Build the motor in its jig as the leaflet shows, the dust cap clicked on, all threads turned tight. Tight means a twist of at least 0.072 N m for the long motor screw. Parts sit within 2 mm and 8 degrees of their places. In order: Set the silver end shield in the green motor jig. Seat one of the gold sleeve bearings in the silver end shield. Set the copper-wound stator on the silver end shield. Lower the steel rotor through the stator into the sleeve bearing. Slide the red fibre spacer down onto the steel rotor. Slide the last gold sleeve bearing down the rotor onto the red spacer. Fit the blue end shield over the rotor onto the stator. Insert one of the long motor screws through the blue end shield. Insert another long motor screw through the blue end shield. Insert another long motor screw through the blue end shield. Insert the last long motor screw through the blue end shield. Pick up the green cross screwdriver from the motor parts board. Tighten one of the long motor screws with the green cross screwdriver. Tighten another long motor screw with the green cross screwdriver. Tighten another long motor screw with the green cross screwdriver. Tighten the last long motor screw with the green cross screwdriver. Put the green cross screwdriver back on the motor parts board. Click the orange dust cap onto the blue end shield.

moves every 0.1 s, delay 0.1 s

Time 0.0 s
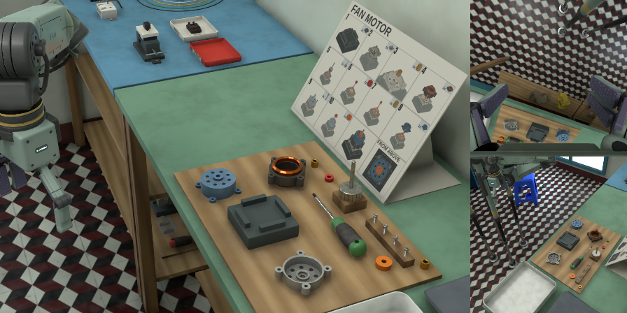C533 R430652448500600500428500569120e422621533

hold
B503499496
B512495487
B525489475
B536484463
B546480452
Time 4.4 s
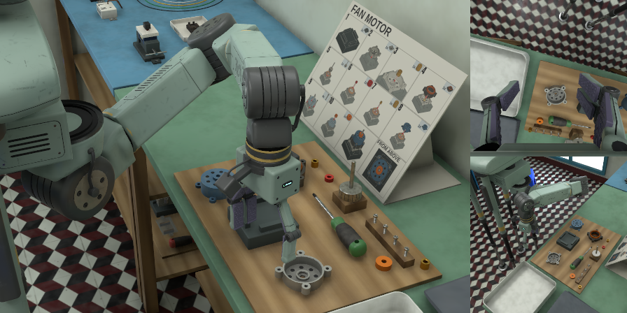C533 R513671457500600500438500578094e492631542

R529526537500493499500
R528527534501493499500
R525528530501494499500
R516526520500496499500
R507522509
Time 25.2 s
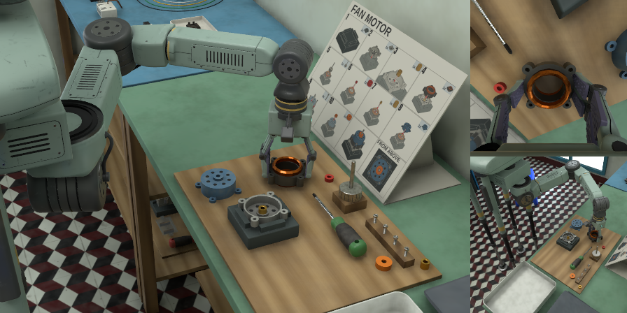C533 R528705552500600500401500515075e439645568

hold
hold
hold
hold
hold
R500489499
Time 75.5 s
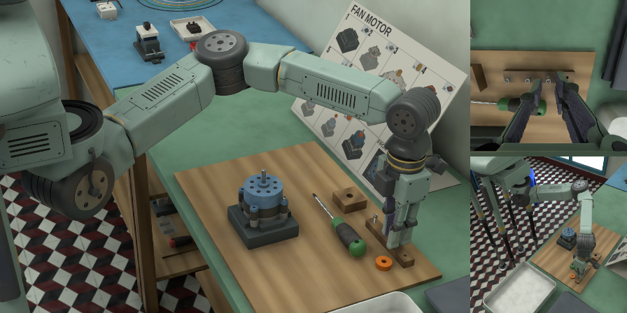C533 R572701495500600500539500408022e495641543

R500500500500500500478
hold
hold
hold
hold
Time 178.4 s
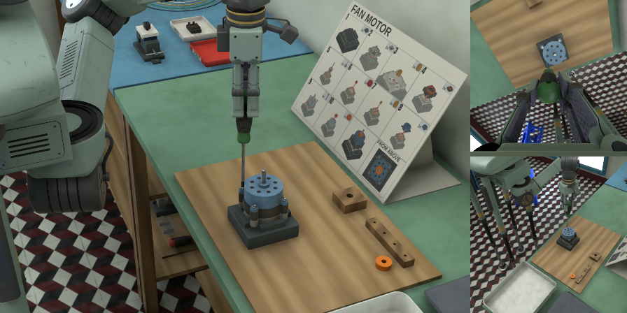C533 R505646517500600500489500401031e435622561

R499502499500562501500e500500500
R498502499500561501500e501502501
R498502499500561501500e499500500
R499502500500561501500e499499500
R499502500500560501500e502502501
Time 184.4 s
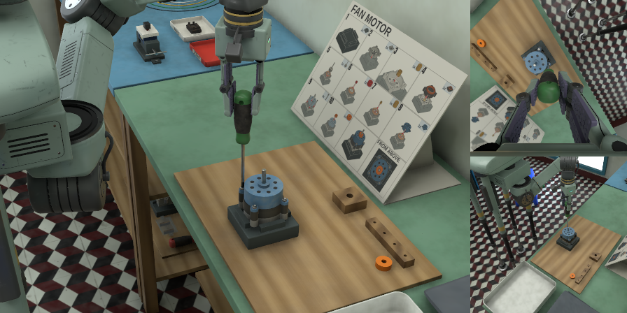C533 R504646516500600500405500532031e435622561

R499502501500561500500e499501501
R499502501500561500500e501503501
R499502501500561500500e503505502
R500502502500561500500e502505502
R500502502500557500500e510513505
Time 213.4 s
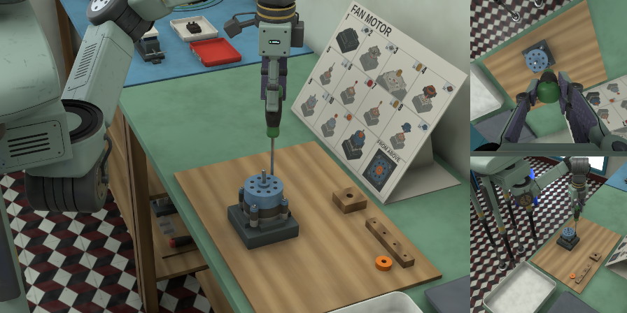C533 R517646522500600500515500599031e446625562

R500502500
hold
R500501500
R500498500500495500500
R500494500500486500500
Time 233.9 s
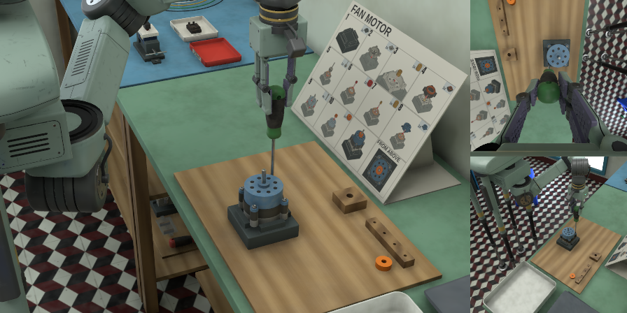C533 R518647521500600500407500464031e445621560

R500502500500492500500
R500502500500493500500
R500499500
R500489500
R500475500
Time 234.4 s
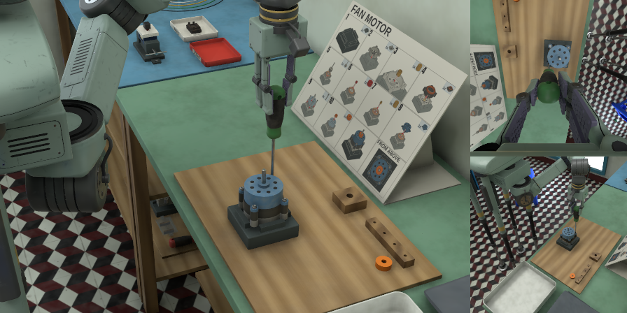C533 R518647521500600500410500457031e444620560

R501460501
R504456503
R516475512500502500500e513487490
R529501522500504500500
R535522527500504500500
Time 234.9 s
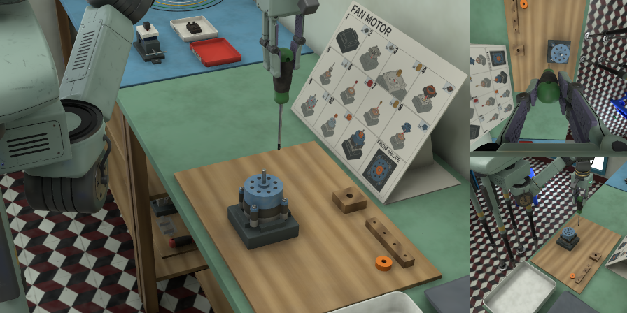C533 R523630524500600500409500459031e448612555

R534533527500505500500
R532539525501505500500
R528541519502504500500
R521541499509502502500
R515540479516501504500
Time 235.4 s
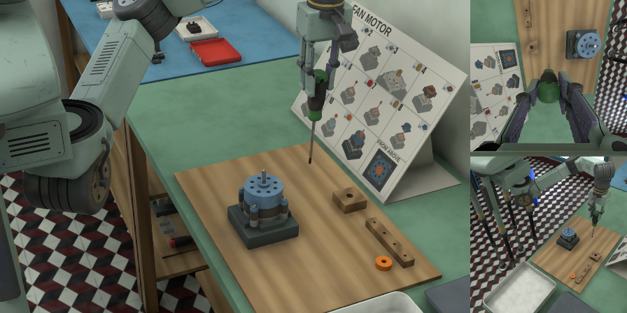C533 R539649537498600502406499466031e459622557

R512538468521500506500
R512535466521500507500
R509527474517500506500
R506519482511500504500
R502510491505500502500
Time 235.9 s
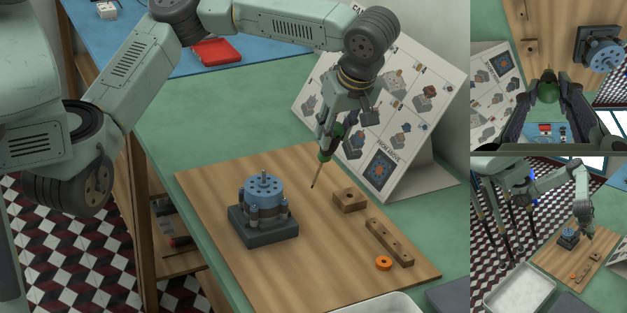C533 R545667522487593536406500466031e475619548

R501503497
hold
hold
R501505497500500500506
R502510494
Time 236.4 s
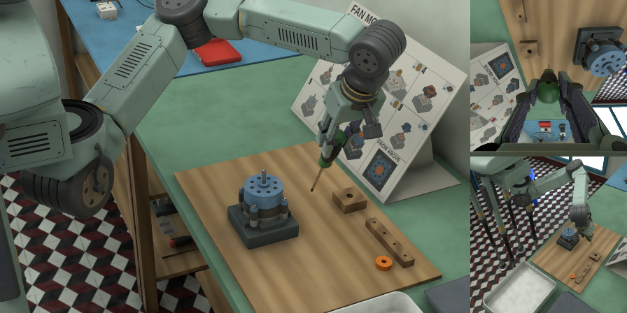C533 R546669520486592538406500466031e479619546

R504511490
R506511485
R508517480
R509523477
R509528477
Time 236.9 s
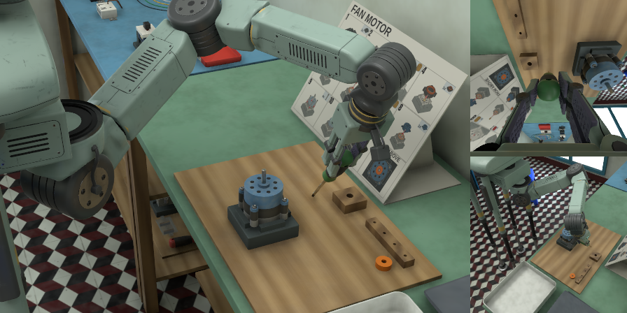C533 R549675512486591539406500466032e485621543

R508531479
R507532480
R506531482
R505530486
R504530488
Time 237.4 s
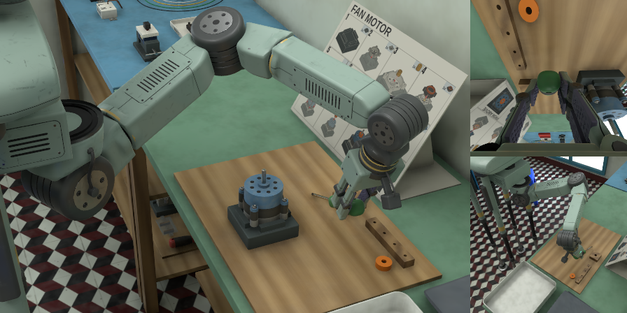C533 R553690502486591539406500466032e494628538

R503527490
R503524492
R503518493
R502514494
R501508496
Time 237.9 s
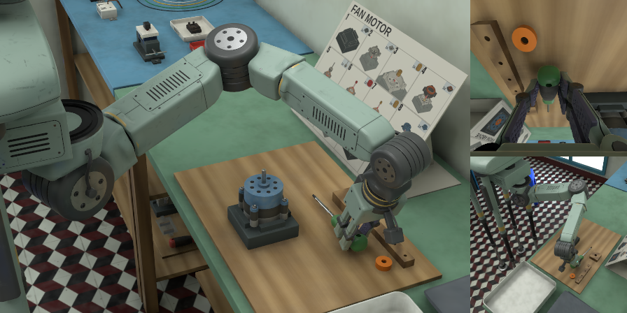C533 R555704497486591539406500466032e499635536

hold
hold
R500500500500500500518
hold
hold
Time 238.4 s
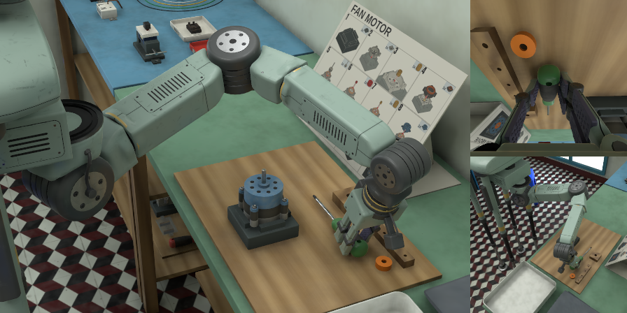C533 R555705496486591539406500466035e500636536

hold
hold
hold
R500494500
R500482500
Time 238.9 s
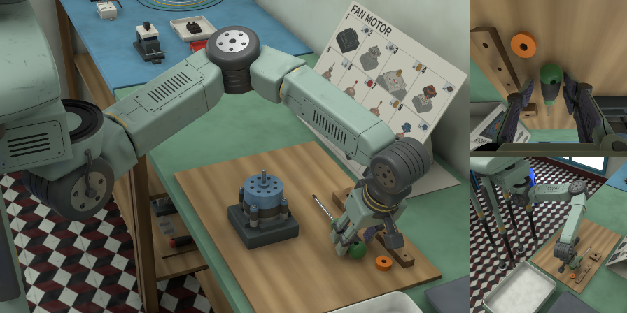C533 R555705496486591539406500466050e500636536

R501472499498495499500
R504467496496486498500
R506474494495478497494
R508487492493472496500
R508499492493470495500
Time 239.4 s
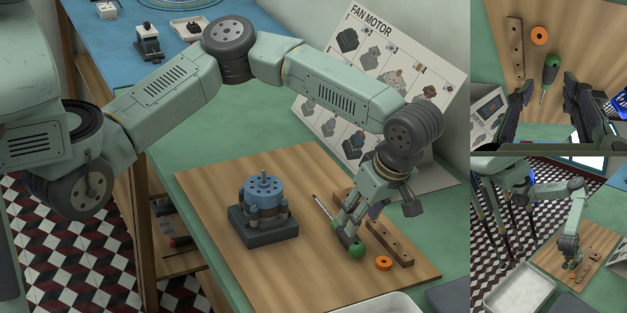C533 R556691494482594529417501445047e499631535

R509505492493468494500
R509506492495469493500
R509506492495469492500
R509507493496469491500
R509507493497469491500
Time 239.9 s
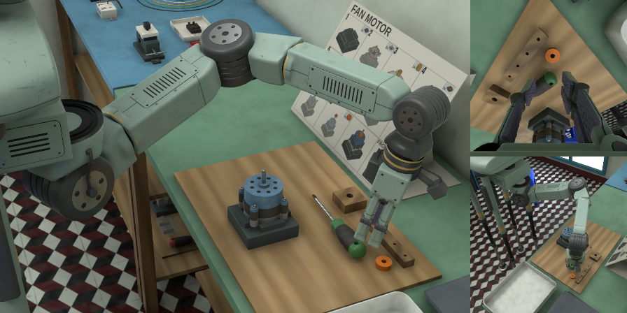C533 R561694490484598507462500407044e498633537

R509506492498469491500
R509505493499470491500
R508505494500474493500
R506504495500480494500
R504502497500487496500
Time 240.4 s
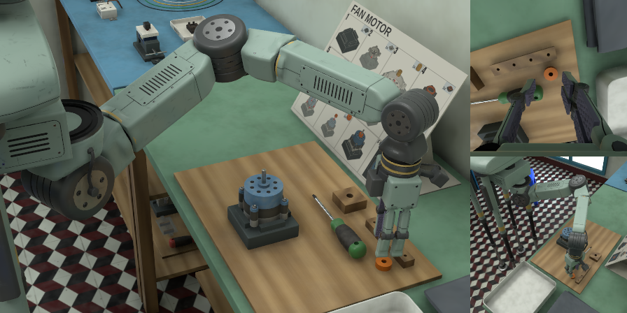C533 R566697486497600500515500401044e495632540

hold
hold
hold
R499507500
R499514500501500500500
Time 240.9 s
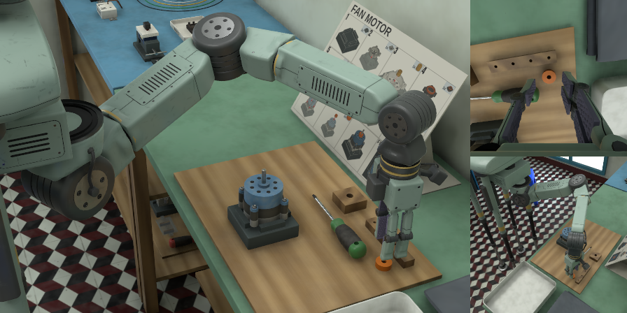C533 R567697485500600499522499402044e494631540

R500518500
R500517500
R500515500
R500512500
R500507500
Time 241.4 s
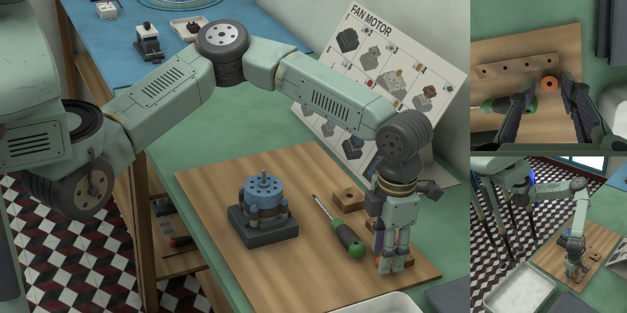C533 R567706486500600500522500403044e496635540

hold
hold
R500500500500500500474
hold
hold
hold
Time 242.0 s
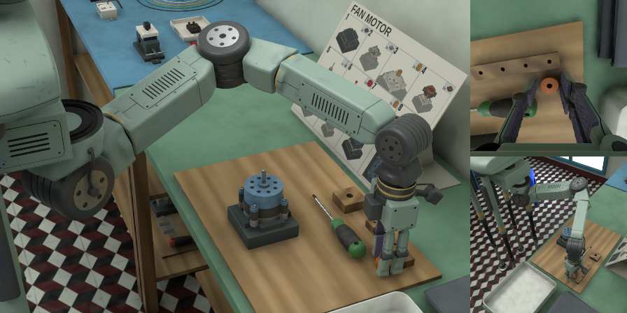C533 R567707486500600500522500403035e496636540

hold
hold
hold
hold
hold
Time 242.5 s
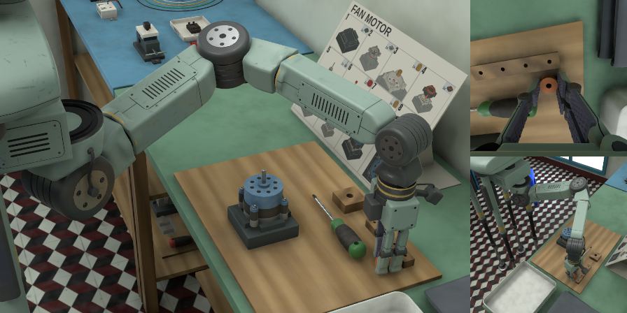C533 R567707486500600500522500403027e496636540

hold
R499489500
R497477501
R490467505
R481463510500501500500e481490513
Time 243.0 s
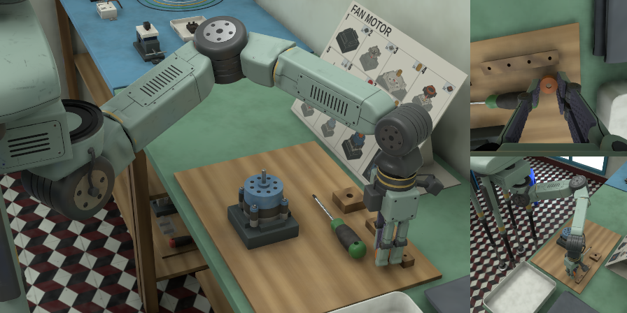C533 R565701486500600500522500402027e495633540

R471467516e475499521
R463475519499501501500
R459479521
R458479521500501501500
R458479521
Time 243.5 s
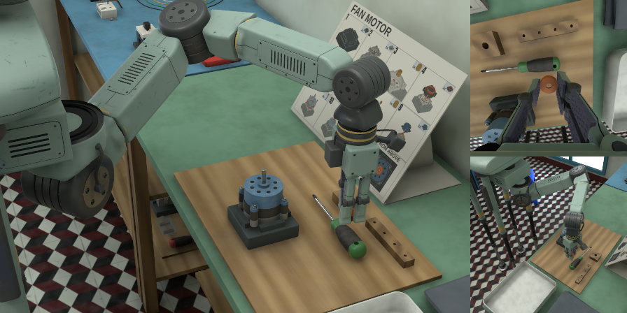C533 R548685495501600500521500402027e479629551

R458479522500502501500
R459480522
R458480522
R459480521500501501500
R462481520
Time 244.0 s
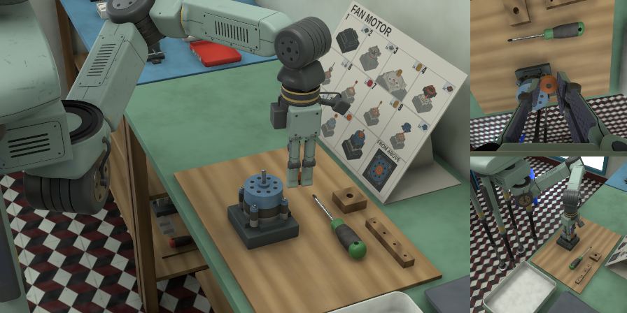C533 R525674507501600500518500402027e455624560

R469485516500501501500
R479491510
R489496505
hold
hold
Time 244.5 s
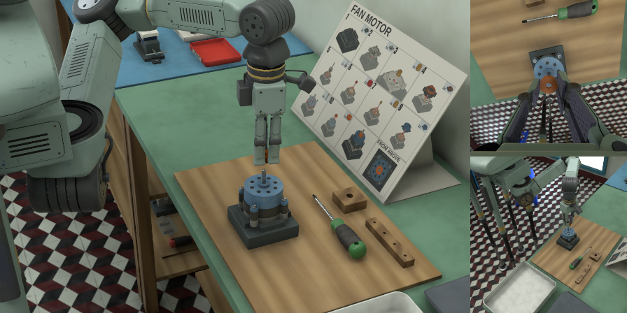C533 R513668513501600500517500401027e439625562

hold
hold
R501507500e503506502
R502514500
R501515500
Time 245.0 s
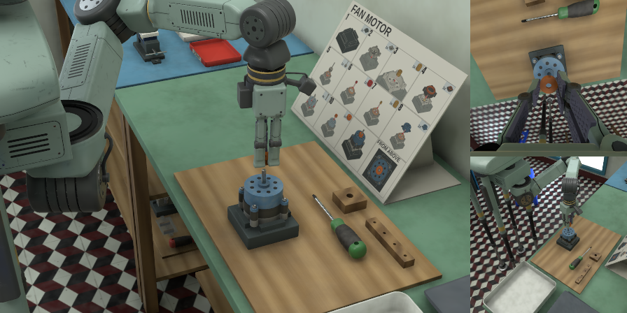C533 R513670512500600500517500401027e440626563

R500513500
R499513500
R500514500
R500518500
R500522500
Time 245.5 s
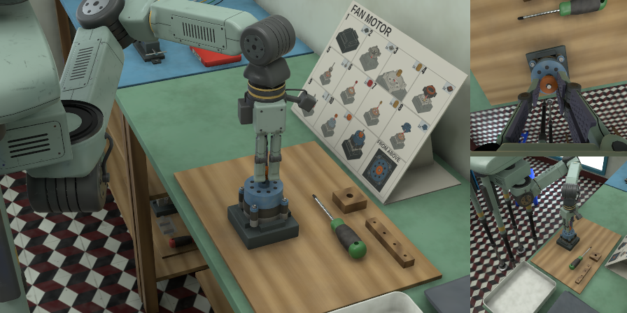C533 R514678512500600500517500401027e440629564

R500520500
R500514500
R500513500
hold
hold
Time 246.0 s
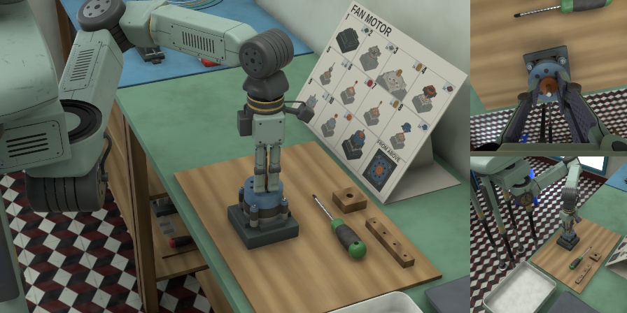C533 R513683512501600500517500401027e440631565

R500511501500501501500
hold
hold
R500508500
R500505500
R500501501
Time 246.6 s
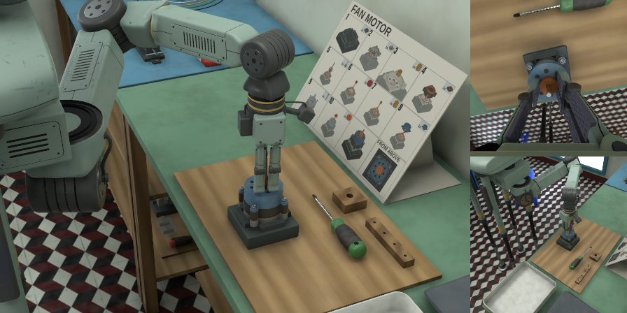C533 R514683512500600500517500401027e440631565

R500499501
R500498501
hold
hold
R500498500500500500513
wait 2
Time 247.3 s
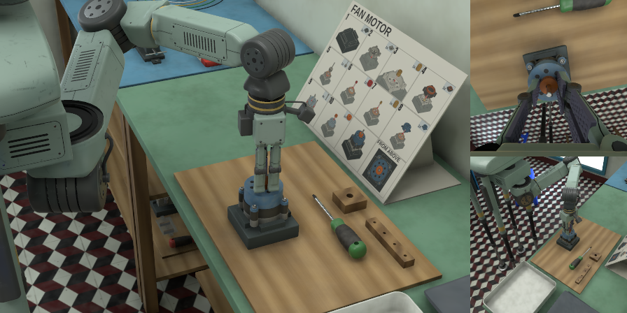C533 R514683512500600500517500401029e440631565

hold
hold
hold
R500495500
R500486500
R500475500
